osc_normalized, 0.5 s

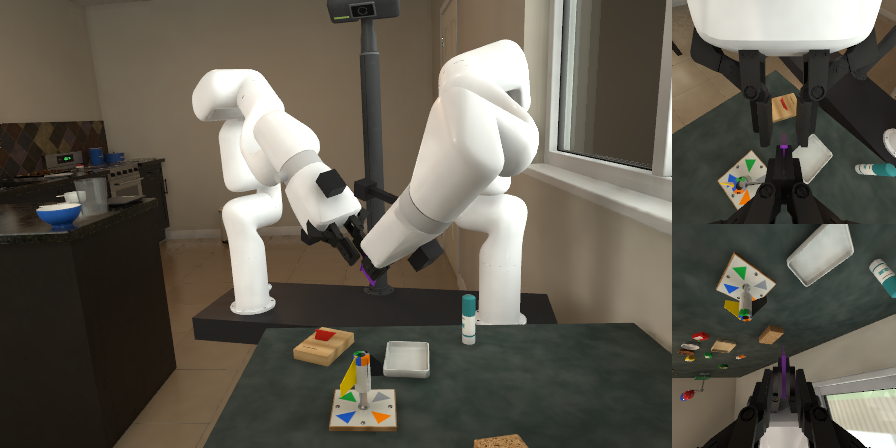R 484 85 244, 31 61 -73, -81 57 13, 24. L 510 126 221, -48 -55 -68, -82 56 12, 0. Camera 1224 276 454, -94 -28 -22, -27 96 -6

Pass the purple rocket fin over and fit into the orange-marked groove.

[-0.126, -0.246, 0.308, 0.000, 0.000, 0.000, 0.46, 0.156, 0.025, -0.081, 0.140, -0.156, -0.016, 1.00]
